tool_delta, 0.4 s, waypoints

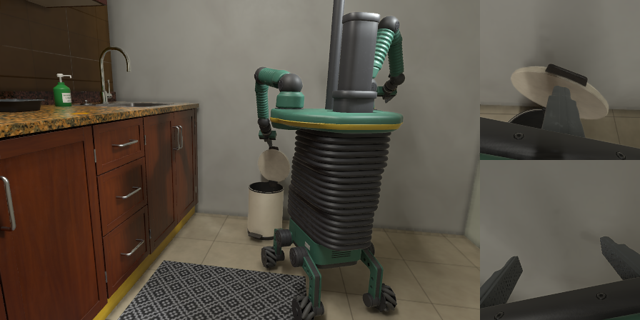R 864 42 1949, 1 48 88, 100 -2 0, 110. L 217 354 2068, 26 67 69, 94 0 -35, 0. Base. Camera 992, 0 22 98, 100 -1 0

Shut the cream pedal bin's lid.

R496498522498496503500 L501499499500500500500 B500500500
